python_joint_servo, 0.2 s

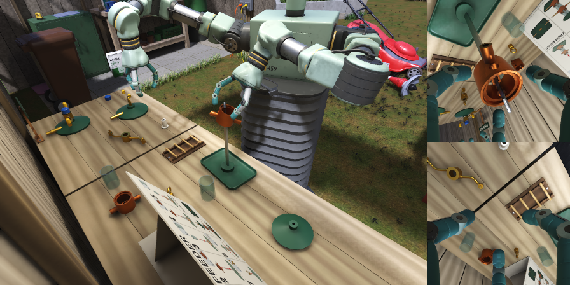R joints -18 113 23 109 -101 105 84, 379 -451 272, 0 0 -100, 0 100 0, 69, tips 0 -43 146, 37 21 146, -37 21 146. L joints 95 8 -78 133 -153 114 127, 381 -94 260, 47 -37 -80, 72 69 10, 79, tips 0 48 146, 41 -24 146, -41 -24 146. Torso joints 396. Base. Camera 1000 211 663, -68 -41 -61, -47 88 -7
right.servo_j([-0.311, 1.965, 0.405, 1.906, -1.770, 1.825, 1.462])
right.gripper.move(0.069)
right.move_thumb(0.000, -0.043, 0.146)
right.move_index(0.037, 0.021, 0.146)
right.move_middle(-0.037, 0.021, 0.146)
left.servo_j([1.657, 0.132, -1.370, 2.314, -2.669, 1.992, 2.223])
left.gripper.move(0.079)
left.move_thumb(0.000, 0.048, 0.146)
left.move_index(0.041, -0.024, 0.146)
left.move_middle(-0.041, -0.024, 0.146)
torso.move(0.396)
base.move(0.000, 0.000, 0.000)

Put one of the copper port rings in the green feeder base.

right.servo_j([-0.307, 1.965, 0.403, 1.903, -1.770, 1.829, 1.457])
right.gripper.move(0.070)
right.move_index(0.037, 0.021, 0.147)
left.servo_j([1.658, 0.133, -1.418, 2.322, -2.676, 1.937, 2.273])
left.gripper.move(0.080)
torso.move(0.394)
